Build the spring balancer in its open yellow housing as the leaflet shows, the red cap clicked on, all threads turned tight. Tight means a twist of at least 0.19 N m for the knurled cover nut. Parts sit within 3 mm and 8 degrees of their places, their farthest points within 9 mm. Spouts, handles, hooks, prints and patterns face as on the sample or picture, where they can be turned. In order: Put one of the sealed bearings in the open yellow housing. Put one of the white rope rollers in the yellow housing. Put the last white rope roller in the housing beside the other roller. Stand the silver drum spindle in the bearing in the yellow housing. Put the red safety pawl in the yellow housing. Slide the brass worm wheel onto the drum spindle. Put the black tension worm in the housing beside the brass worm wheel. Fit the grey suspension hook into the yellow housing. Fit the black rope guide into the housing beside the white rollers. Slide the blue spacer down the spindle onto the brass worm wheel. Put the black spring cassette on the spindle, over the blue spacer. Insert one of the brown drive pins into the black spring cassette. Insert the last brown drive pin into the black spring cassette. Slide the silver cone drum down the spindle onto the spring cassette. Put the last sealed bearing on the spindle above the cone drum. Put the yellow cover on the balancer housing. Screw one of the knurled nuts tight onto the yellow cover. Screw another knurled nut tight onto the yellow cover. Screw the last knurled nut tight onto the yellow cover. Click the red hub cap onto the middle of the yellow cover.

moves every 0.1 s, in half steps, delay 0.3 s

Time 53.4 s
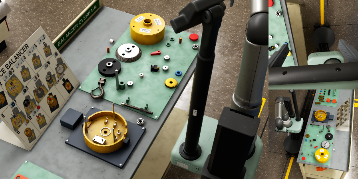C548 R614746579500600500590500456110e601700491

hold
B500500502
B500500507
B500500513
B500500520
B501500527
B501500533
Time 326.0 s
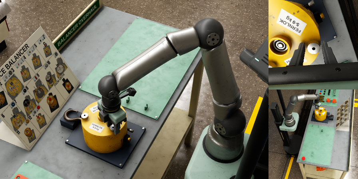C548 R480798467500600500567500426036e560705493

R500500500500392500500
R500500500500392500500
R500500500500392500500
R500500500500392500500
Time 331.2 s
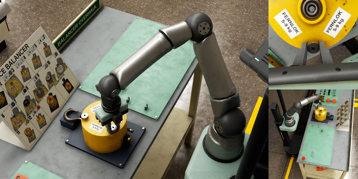C548 R480798467500600499583500555025e554714512

R499500502500518500500
hold
hold
R500500500502506501535
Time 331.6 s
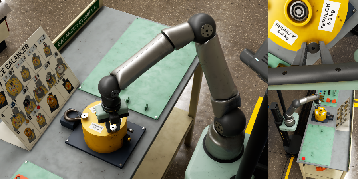C548 R480799467500600500595500530026e556711507

hold
hold
R500500500
R500498500
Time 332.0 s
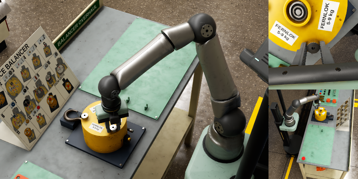C548 R480799467500600500596500528044e556711506

R503482504
R508466514
R524458540
R538460568
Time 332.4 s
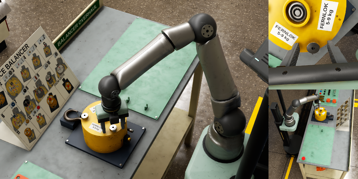C548 R480798467500600500596500526061e556710506

R552476592498498499500
R558494602e580496525
R562508609e576506537
R562516609e571512541
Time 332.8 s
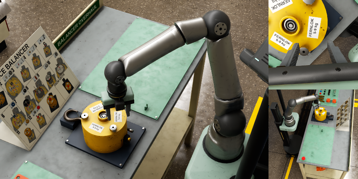C548 R486789478499600500596501527061e567707505

R560520608501500498500e567516543
R559520609e566520543
R560520608501498498500e565524540
R562520609e562526536
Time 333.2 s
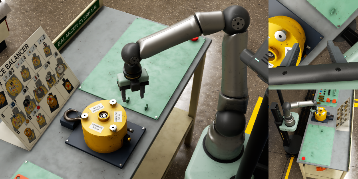C548 R500791502499600499596501527061e584707512

R560520608e561526531
R560522608e557526529
R561522606502498501500e554528527
R558520607e550530525
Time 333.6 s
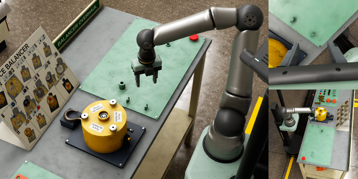C548 R513796525500600499596500529061e599713521

R558520607e544532524
R560520608e540534526
R561520606e536534526
R561520606501498498500e531536526
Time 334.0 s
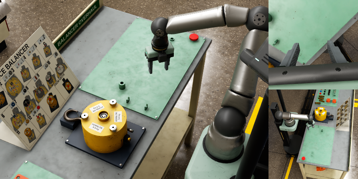C548 R527801549499600500596501529061e611719527

R560520608e527538526
R560522608e524540527
R559522605e519540528
R558520607e515542531
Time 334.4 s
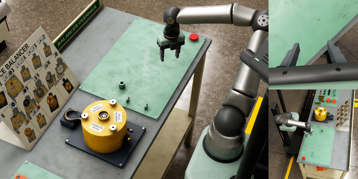C548 R540805572500600499595500530061e620728533

R560520608502498501500
R560520608
R558520607
R556520606
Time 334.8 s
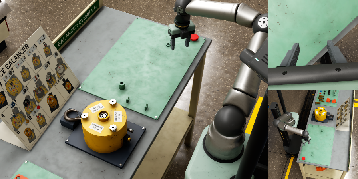C548 R554810596500600499595500531061e624737540

R553518599501498498500
R547514589
R533512566
R521506541
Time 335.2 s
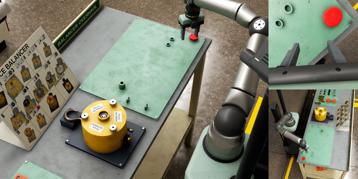C548 R568814619499600499595501531061e624747548

R507502520
hold
hold
hold
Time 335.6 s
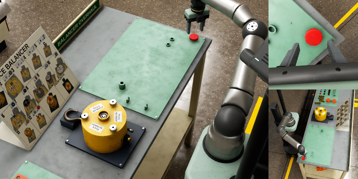C548 R575817632500600499595500532061e620755553

R500498500
hold
hold
R500498500
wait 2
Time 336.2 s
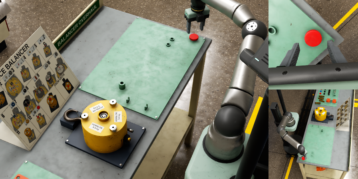C548 R575817632500600500595500532061e620755554

hold
R500516500
R500532500
R500542500
R500542500
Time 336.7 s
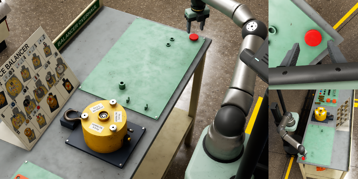C548 R575816632500600500595500532061e620755554

R500536500
R500524500
R500512500
hold
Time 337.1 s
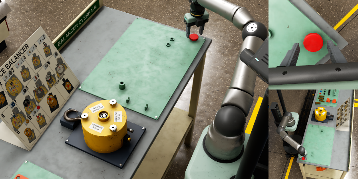C548 R574824632500600500595500532061e621758555

hold
hold
R500500500500500500460
R500500500500500500460
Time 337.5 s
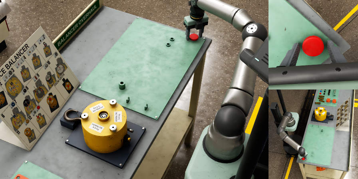C548 R575828632500600500595500532061e621760555

R500500500500500500460
R498500499500500500490
R495492493500500500490
R488480484500500500490
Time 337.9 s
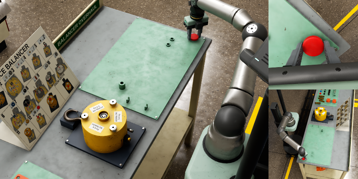C548 R575828632500600500595500532044e621760555

R474470463
R457464436
R444462415
R433464405e507454470
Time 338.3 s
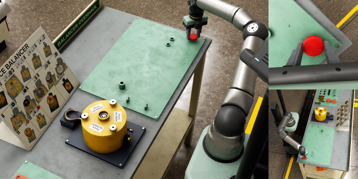C548 R572825629500600500595500532044e621758554

R430468398
R429470396
R429472396
R428472397
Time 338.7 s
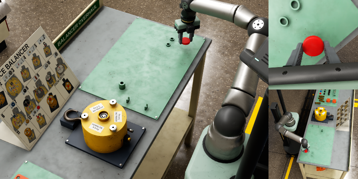C548 R559817610500600501595500532044e623748548

R428472397e477462479
R428472397e474466481
R428472397e468464480
R428472397e460464481
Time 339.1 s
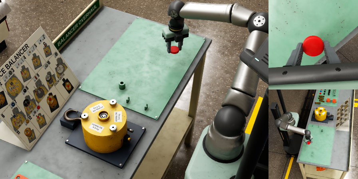C548 R544811587500600500595499532044e620737542

R428472397e458466482
R428472397e453468481
R428474397e449468481
R430474398e445470479
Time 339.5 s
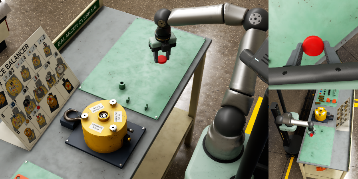C548 R528805565500600500595499532044e613729537

R430472398e442472477
R429472396e437476477
R428472397e433478477
R430472398e432480474
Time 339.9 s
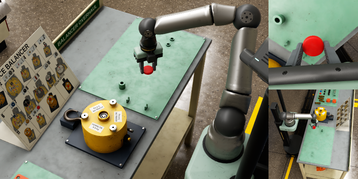C548 R512799542500600500595500532044e601721533

R430472398e428484473
R430474398e427488472
R428474397e423492470
R428476397e420496470
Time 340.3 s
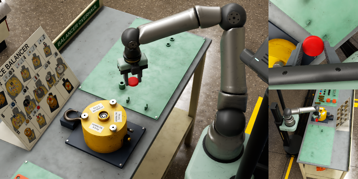C548 R496793519500600500595500532044e586716527

R432480399e420502470
R435488406
R448498424
R465508451
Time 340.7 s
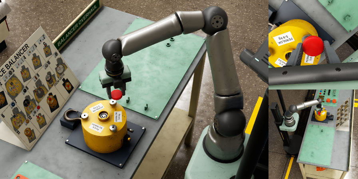C548 R480787497501600500595499532044e569714521

R483512477
hold
hold
hold
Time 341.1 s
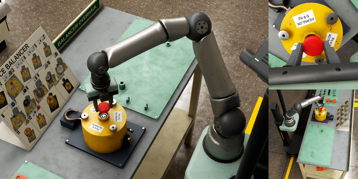C548 R470787483500600500595500532044e554716515

R500500500
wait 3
R500502500
hold
R500500500
hold
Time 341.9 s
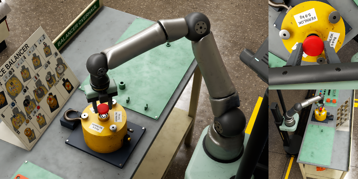C548 R470788482500600500595500532044e553716515

R500502500
R500514500
R500526500
R498528499
R501524498
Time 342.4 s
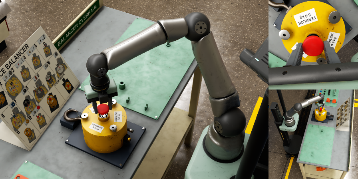C548 R470789482500600500595500532044e553717515

R501520498
R500520500
R500522500
R500528500
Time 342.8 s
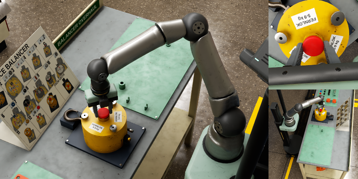C548 R470794482500600500595500532044e552718516

R500530500
hold
hold
R500516500
R500504500
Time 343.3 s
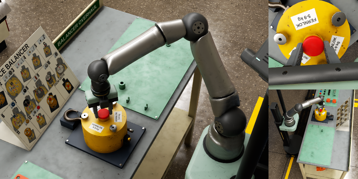C548 R470795482500600500595500532044e551718517

R501502498
hold
hold
R500500500500500500500
hold
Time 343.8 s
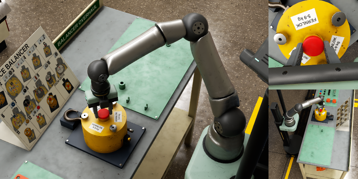C548 R470795482500600500595500532044e552718516

hold
hold
R500500500500500500526
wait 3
R500496500
R504482500
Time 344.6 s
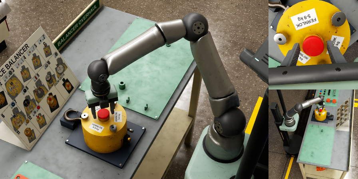C548 R470795482500600500595500532070e552718516

R516468500
R538452502
R561446506
R583452506
